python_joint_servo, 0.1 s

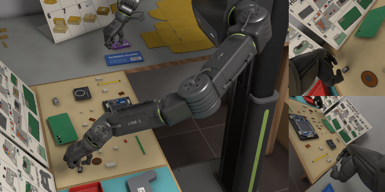R joints 95 86 -123 136 41 -41 48, 389 -268 128, 0 0 -100, 93 36 0, 7, tips 15 25 91, 15 54 91, 6 36 62, -8 34 55, -18 33 50. L joints 73 39 -104 67 70 -28 26, 643 232 33, 0 0 -100, -95 30 0, 7, tips 15 -25 91, 15 -54 91, 5 -36 62, -8 -34 56, -18 -33 50. Torso joints 817. Base. Camera 749 1248 1084, -24 -75 -61, -95 31 0
right.servo_j([1.664, 1.505, -2.155, 2.367, 0.714, -0.720, 0.842])
right.gripper.move(0.007)
right.move_thumb(0.015, 0.025, 0.091)
right.move_index(0.015, 0.054, 0.091)
right.move_middle(0.006, 0.036, 0.062)
right.move_ring(-0.008, 0.034, 0.055)
right.move_little(-0.018, 0.033, 0.050)
left.servo_j([1.282, 0.678, -1.809, 1.172, 1.216, -0.480, 0.456])
left.gripper.move(0.007)
left.move_thumb(0.015, -0.025, 0.091)
left.move_index(0.015, -0.054, 0.091)
left.move_middle(0.005, -0.036, 0.062)
left.move_ring(-0.008, -0.034, 0.056)
left.move_little(-0.018, -0.033, 0.050)
torso.move(0.817)
base.move(0.000, 0.000, 0.000)

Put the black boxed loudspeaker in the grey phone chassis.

right.move_ring(-0.008, 0.033, 0.055)
right.move_little(-0.018, 0.032, 0.049)
left.servo_j([1.277, 0.674, -1.808, 1.161, 1.208, -0.475, 0.460])
left.gripper.move(0.008)
left.move_thumb(0.015, -0.025, 0.090)
